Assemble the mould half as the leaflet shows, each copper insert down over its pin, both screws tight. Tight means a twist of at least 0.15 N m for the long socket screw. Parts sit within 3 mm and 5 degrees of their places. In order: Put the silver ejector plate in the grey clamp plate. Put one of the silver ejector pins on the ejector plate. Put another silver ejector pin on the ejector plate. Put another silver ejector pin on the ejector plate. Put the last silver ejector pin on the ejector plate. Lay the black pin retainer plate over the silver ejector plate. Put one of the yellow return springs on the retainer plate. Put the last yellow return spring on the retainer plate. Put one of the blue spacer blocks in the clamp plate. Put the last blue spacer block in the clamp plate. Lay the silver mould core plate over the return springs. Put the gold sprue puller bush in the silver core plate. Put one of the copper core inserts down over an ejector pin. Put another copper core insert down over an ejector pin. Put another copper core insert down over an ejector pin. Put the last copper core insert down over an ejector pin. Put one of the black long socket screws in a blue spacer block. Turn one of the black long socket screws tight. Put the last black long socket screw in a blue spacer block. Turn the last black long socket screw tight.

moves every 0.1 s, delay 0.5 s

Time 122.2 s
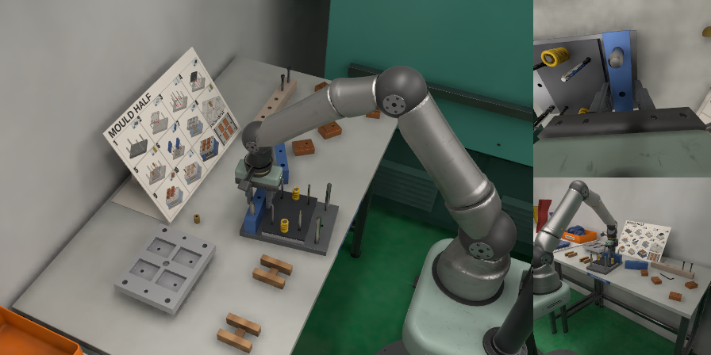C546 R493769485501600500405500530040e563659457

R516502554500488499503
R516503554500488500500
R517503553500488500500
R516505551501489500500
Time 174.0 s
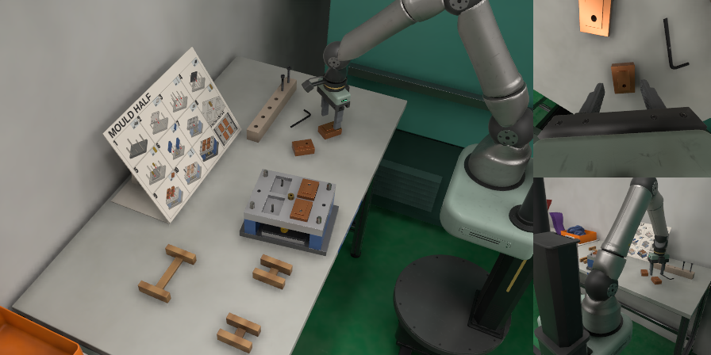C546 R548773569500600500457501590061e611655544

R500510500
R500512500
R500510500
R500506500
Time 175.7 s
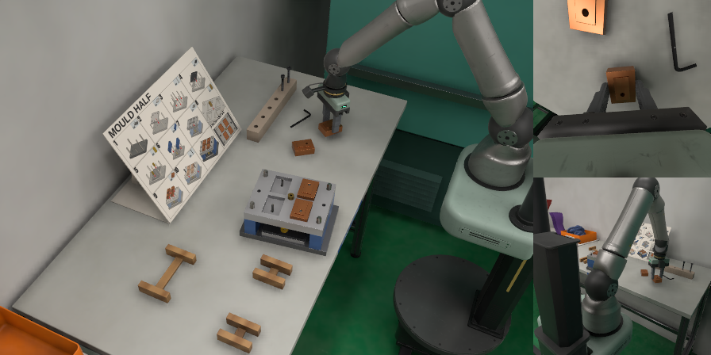C546 R548775569500600500457500590044e611655545

R474491447501537500500
R474492446501537500500
R475492446501537500500
R475491447501537500500
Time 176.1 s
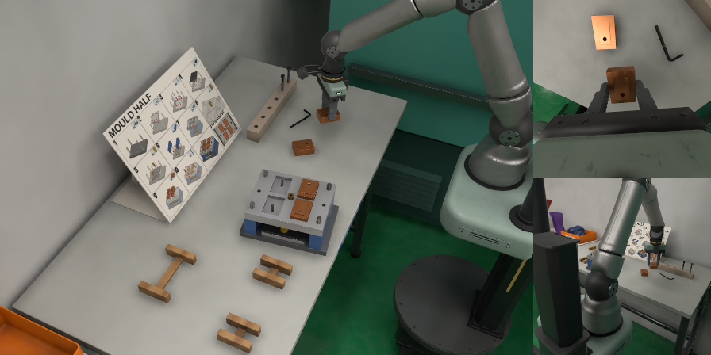C546 R543757559500600501482499598044e616650535

R475491447501537500500
R474492446501537501500
R474492446501537501500
R475492447501537500500
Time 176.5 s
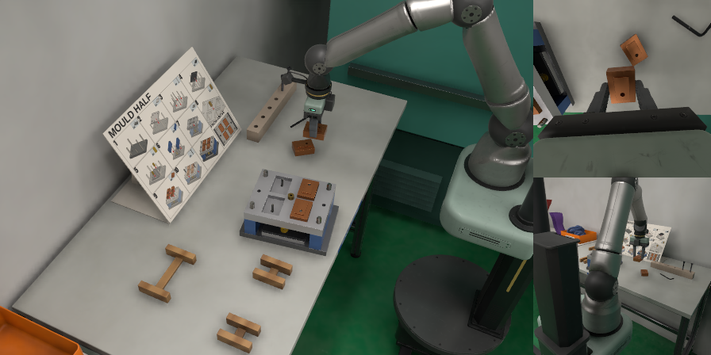C546 R530753532502600503544497590044e608653521

R474492447501537500500
R474492447501537501500
R476493448501536501500
R478496452501533500500
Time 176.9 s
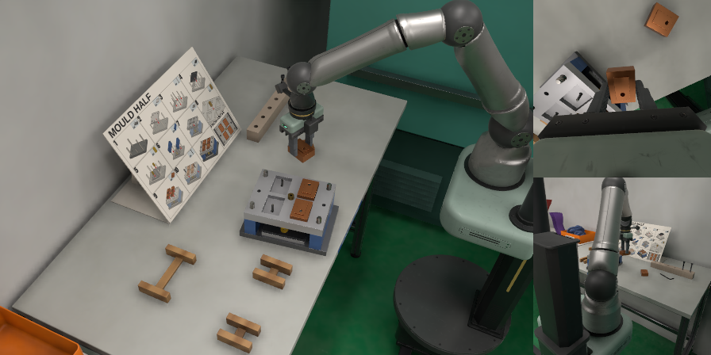C546 R518749508504600503585495552044e600659509

R485506468501522500500
R493514486500510501500
R498510497499504501500
hold
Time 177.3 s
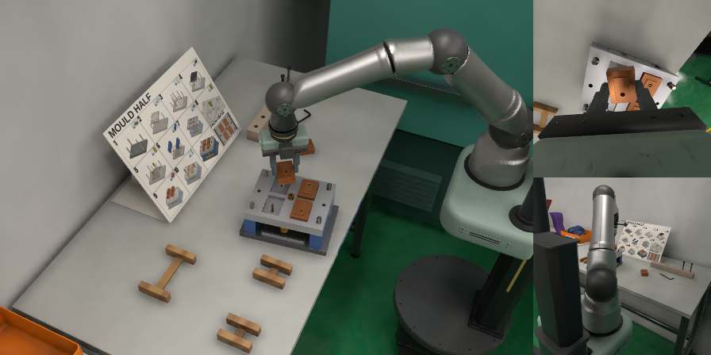C546 R507746485505600503600495498044e590670496

hold
hold
hold
R501500500501499500500
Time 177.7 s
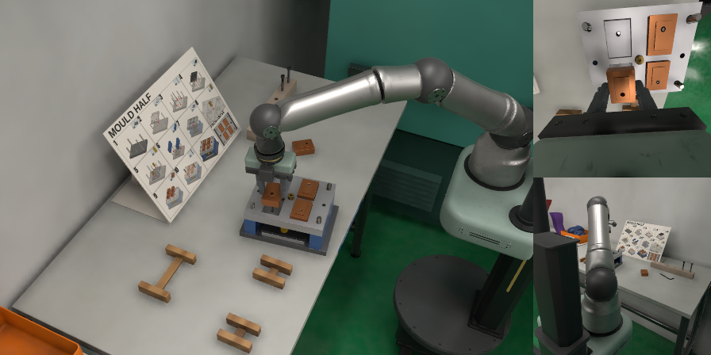C546 R502749473506600502596495471044e586677491

R502502500
R501503499
R500503500
R501504500
R501504500
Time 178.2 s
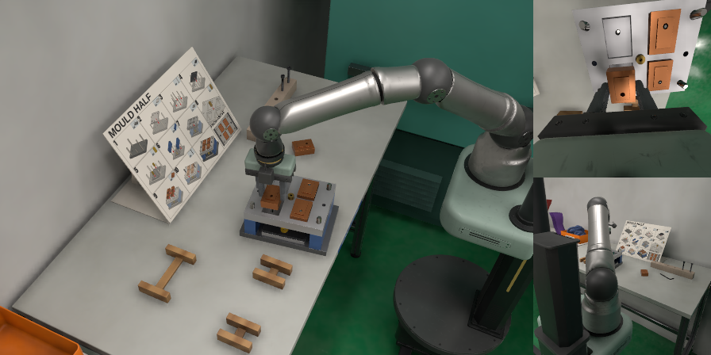C546 R502750473506600502595495470044e586678490

R501503500
R501503501
R500502500
hold
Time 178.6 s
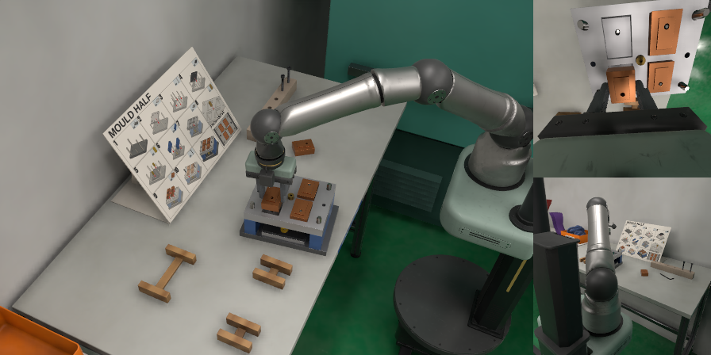C546 R502752473506600502596495471044e586678490

R498500499
R499500499499500501500
R500501500
R500502500499500502500
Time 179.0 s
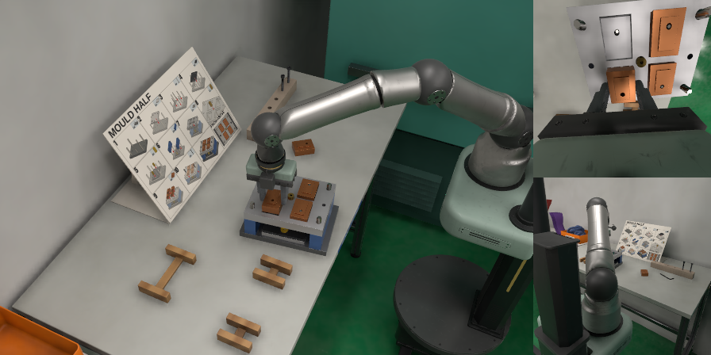C546 R502754473506600502595495471044e586678490

R500504500500500502500
R501504500499500503500
R501504500499500503500
R501502501
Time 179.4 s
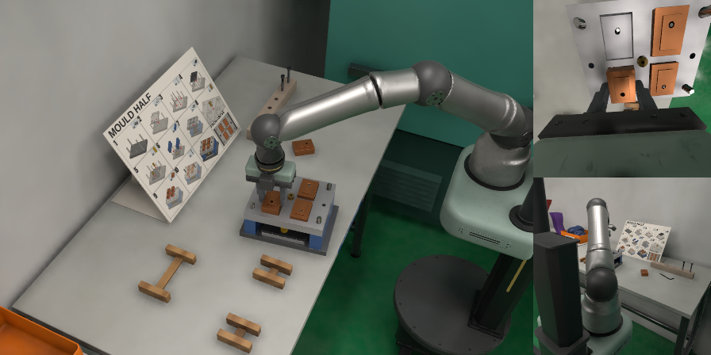C546 R502755473505600502595495471044e585678490

hold
hold
R500501500500500501510
R500501500500500501508
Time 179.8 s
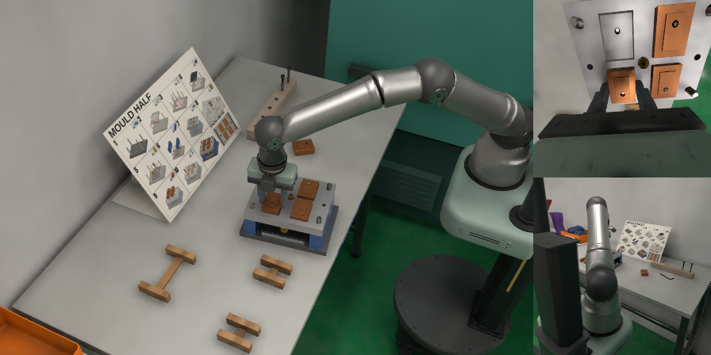C546 R502757473502600501596498470044e587676490

R500501500500500500500
hold
R500495501
R500485501
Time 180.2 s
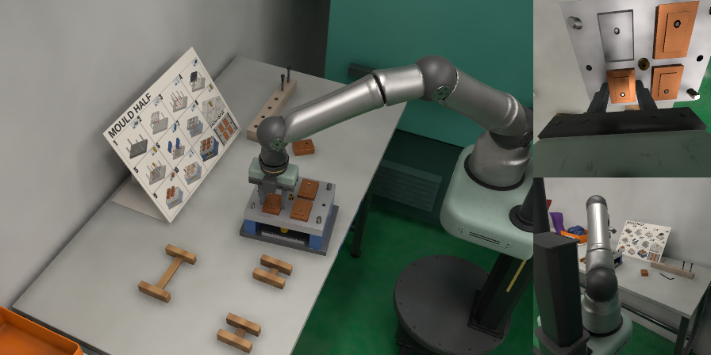C546 R502758473501600500596500471044e588675490

R503479510500504500500
R510481529500512500500
R514488546500518500503
R517495555500522500500
